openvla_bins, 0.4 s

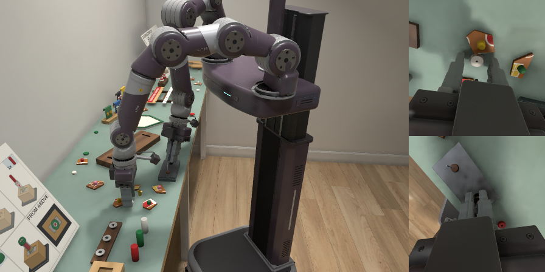R -118 80 1229, -20 96 18, -84 -26 47, 10. L -233 192 1054, -1 89 46, -4 -46 89, 41. Base. Camera 678, 1 -89 -46

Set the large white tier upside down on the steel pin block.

128 128 128 128 128 128 15 128 130 130 128 129 129 111 128 128 128
